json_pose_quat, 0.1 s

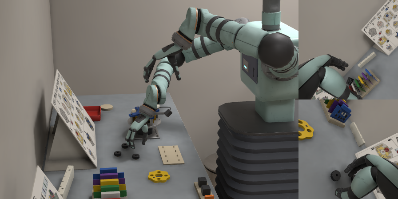R 489 -40 53, 0 0 -100, 85 53 0, 38, tips 13 14 104, 18 65 106, 4 64 105. L 437 241 404, 0 0 -100, -100 0 0, 81, tips 13 10 103, 18 -89 104, 3 -90 105. Base. Camera 643 1691 859, -11 -93 -34, -99 11 0
{"right": {"position": [0.489, -0.040, 0.053], "rotation": [0.000, -0.486, -0.874, 0.001], "gripper": 0.038, "thumb": [0.013, 0.014, 0.104], "index": [0.018, 0.065, 0.106], "middle": [0.004, 0.064, 0.105]}, "left": {"position": [0.437, 0.241, 0.404], "rotation": [0.000, 0.708, -0.707, 0.002], "gripper": 0.081, "thumb": [0.013, 0.010, 0.103], "index": [0.018, -0.089, 0.104], "middle": [0.003, -0.090, 0.105]}, "base": [0.000, 0.000, 0.000]}

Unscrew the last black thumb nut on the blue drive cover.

{"right": {"position": [0.473, -0.076, 0.078], "rotation": [0.000, -0.585, -0.811, 0.001]}, "left": {"position": [0.437, 0.240, 0.404], "rotation": [-0.001, 0.708, -0.707, 0.001]}}
